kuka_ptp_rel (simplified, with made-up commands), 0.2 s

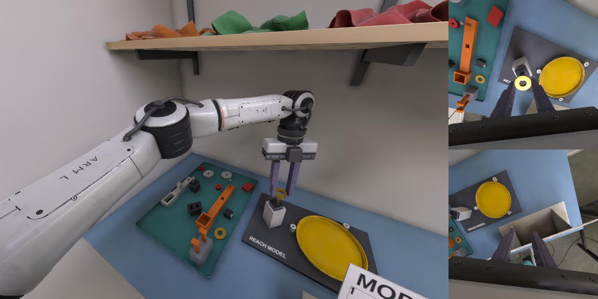R joints 142 64 -108 114 -57 108 -87, 334 -299 323, 0 0 -100, -65 -76 1, 40. L joints 100 -3 -96 49 -68 95 -108, 513 -34 174, -16 -6 -99, 33 -94 0, 39. Torso joints 338. Base. Camera 155 29 529, 80 27 -54, 32 -95 0

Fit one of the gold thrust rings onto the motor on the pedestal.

L: PTP_REL {A1 -0.34, A2 0.01, A3 -0.14, A4 0.02, A5 -0.18, A6 -0.31, A7 -0.07}
L: GRIP(28.8)
